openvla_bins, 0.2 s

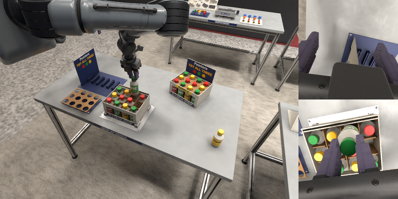R -85 -128 983, 9 56 82, 90 30 -30, 27. L -414 -507 1324, 3 69 72, 93 24 -27, 94. Base. Camera 826, 1 -73 -68

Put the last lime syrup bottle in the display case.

127 130 131 128 128 127 0 128 128 128 128 128 128 255 128 128 128
